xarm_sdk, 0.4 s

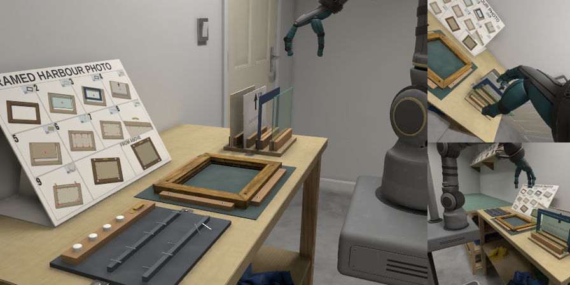R 339 -271 285, 0 0 -100, 100 0 0, 62, tips 13 2 104, 18 76 105, 3 77 105. Base. Camera 114 805 352, 39 -88 -27, -91 -40 0
arm.set_servo_cartesian([339.4, -271.1, 284.8, -180.0, -0.2, 90.1])
arm.set_gripper_position(650)
arm.move_thumb(12.8, 2.0, 104.5)
arm.move_index(17.7, 75.9, 105.4)
arm.move_middle(3.4, 76.7, 105.3)
base.move(0.0, 0.0, 0.0)

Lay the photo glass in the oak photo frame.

arm.set_servo_cartesian([407.9, -355.2, 207.9, -180.0, 0.0, 90.0])
arm.set_gripper_position(275)
arm.move_thumb(12.7, 21.1, 104.5)
arm.move_index(17.7, 57.5, 105.6)
arm.move_middle(3.4, 57.3, 105.4)
base.move(0.1, -0.1, 0.0)
